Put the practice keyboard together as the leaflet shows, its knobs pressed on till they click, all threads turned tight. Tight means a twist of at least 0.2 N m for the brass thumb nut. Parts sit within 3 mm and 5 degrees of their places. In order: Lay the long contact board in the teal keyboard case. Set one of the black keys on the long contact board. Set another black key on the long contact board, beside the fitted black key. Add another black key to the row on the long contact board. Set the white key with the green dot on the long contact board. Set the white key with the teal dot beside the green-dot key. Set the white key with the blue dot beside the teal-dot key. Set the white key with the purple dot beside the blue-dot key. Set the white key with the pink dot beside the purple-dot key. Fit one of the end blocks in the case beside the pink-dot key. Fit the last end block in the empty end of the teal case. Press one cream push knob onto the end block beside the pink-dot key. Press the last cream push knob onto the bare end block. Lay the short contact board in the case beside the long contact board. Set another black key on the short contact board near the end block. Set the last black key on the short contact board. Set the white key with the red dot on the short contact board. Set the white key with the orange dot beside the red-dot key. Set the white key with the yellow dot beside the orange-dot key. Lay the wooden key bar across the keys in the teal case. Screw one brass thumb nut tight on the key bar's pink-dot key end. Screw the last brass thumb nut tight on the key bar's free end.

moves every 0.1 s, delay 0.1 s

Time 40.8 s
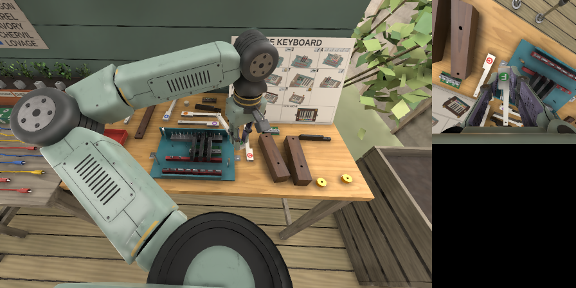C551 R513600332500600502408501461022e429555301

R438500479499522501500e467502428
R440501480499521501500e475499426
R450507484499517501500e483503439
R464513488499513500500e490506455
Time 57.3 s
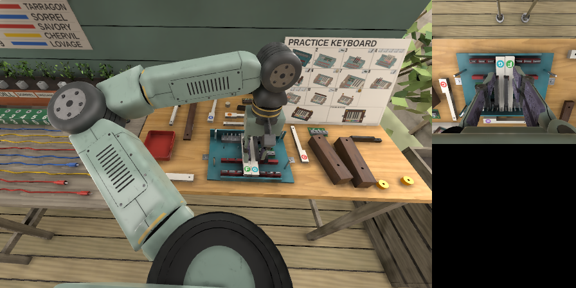C551 R526602324500600492400500504035e438557312

R468500558503503500500e490503491
R467501560503503500500e495494492
R467501559503504500500e498493495
R466501560504504500500
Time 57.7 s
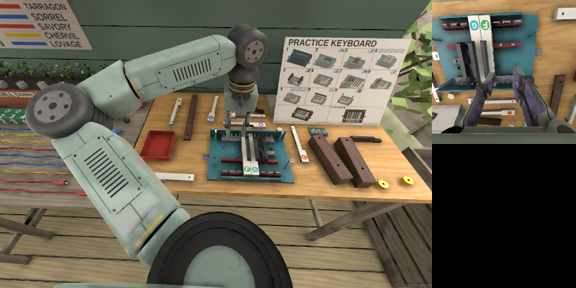C551 R513602347500600494400501509035e435555308

R467504560504503500500
R470513555503503501500
R472521550503503501500
R480523536
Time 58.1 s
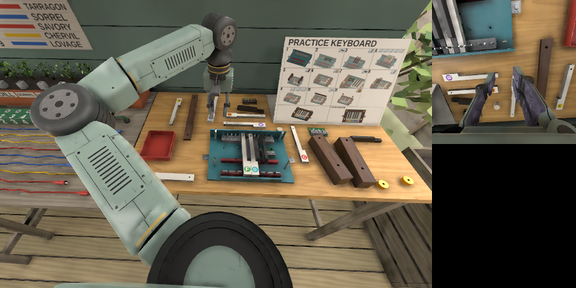C551 R500604371500600497401501514035e436557310

R488518523503501500500
R496510510
hold
hold
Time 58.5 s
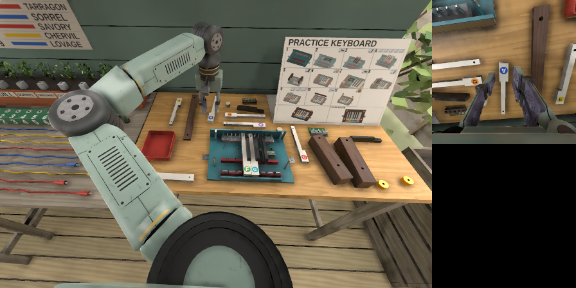C551 R494611382501600500401501516035e437562312

hold
hold
hold
R501499501
hold
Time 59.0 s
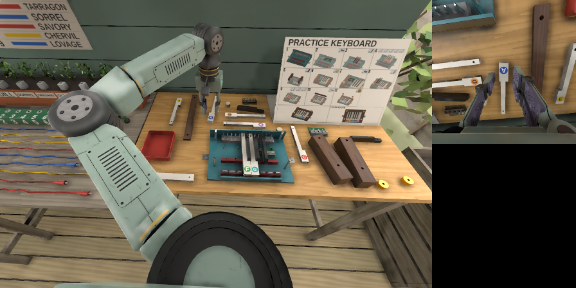C551 R494611382500600500401500516035e437562312

hold
hold
R500504499
R501509499
R500514499
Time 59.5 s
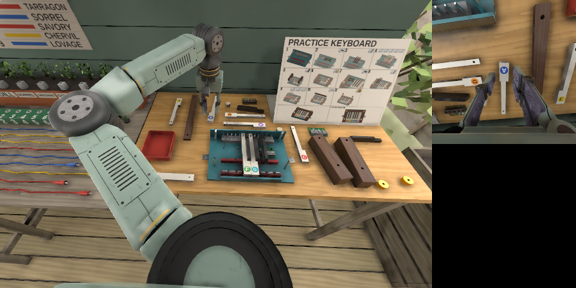C551 R494612382500600500401500516035e437562313

R500516500
R500514500
R500511500
R500507500
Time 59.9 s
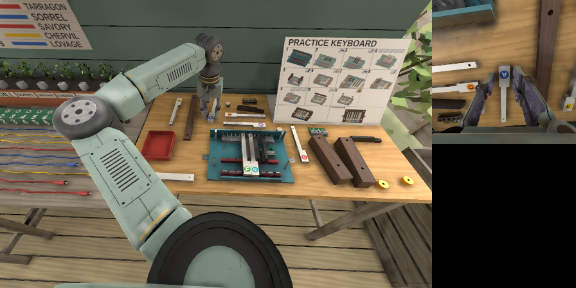C551 R494618382500600500401500516035e436565313

R500504500
hold
hold
R500500500499500500465
hold
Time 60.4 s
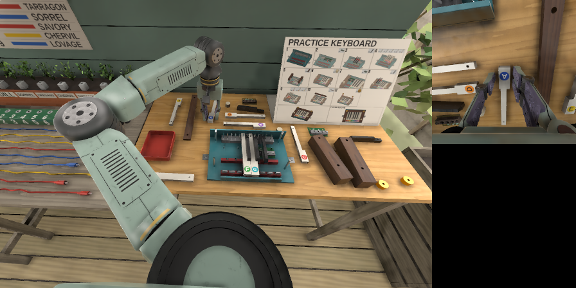C551 R494619382500600500401500516035e436566313

hold
hold
hold
hold
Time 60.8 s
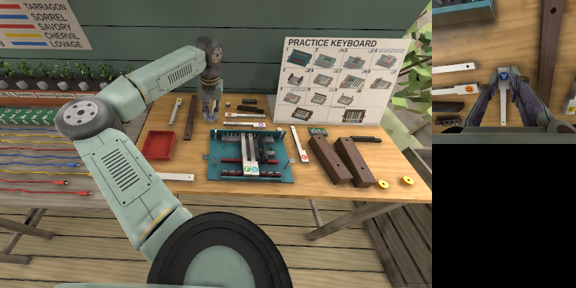C551 R494619382500600500401500516022e436566313

hold
hold
hold
hold
R501492499
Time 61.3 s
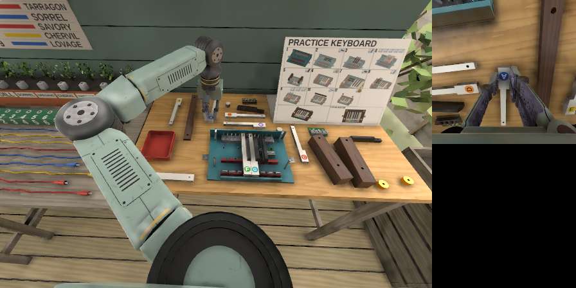C551 R494619382500600500401500516021e436566313

R503483496
R509471486500499500500
R516466474
R525473460500498500500
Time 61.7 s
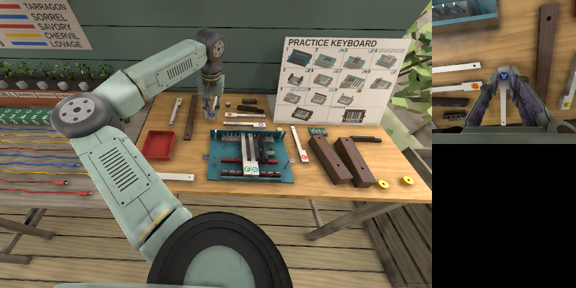C551 R496613379500600500401500515021e437562312

R531485450500497500500
R536495443499497500500
R538499441499497500500
R538500440499497500500
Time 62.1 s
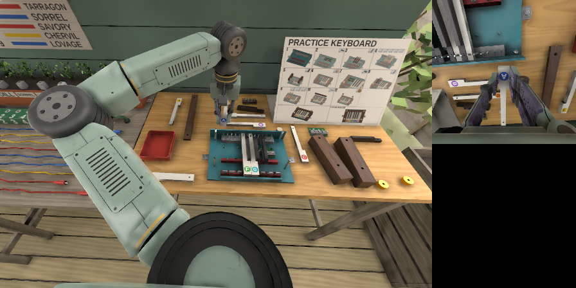C551 R508605360500600501401500512021e435556309

R538500440499497499500
R538500440498497499500e512485506
R537500443498497499500
R532500450499497499500
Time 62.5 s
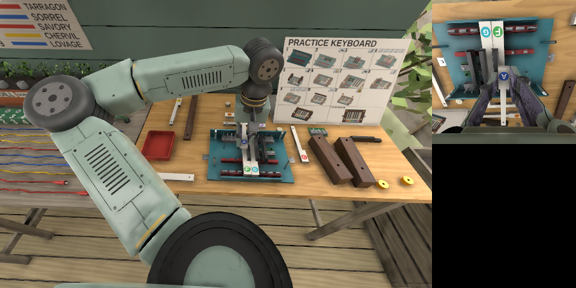C551 R524605335500600501400500507021e438551309

R526501459
R516504475499499499500
R508506489
R503505496
